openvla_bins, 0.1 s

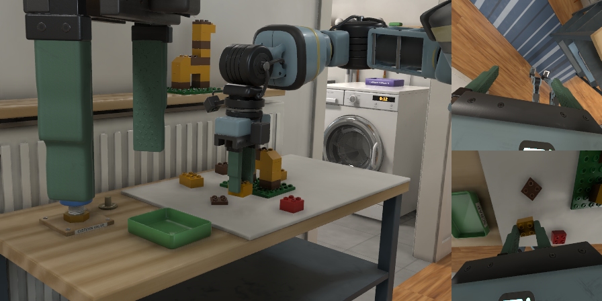R 27 58 934, -4 98 20, 56 -15 82, 30. L -63 0 305, -3 98 20, 16 -19 97, 110. Base. Camera 1103, 3 -98 -20

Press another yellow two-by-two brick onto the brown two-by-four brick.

130 117 143 128 132 127 0 128 128 128 128 128 128 255 128 128 128
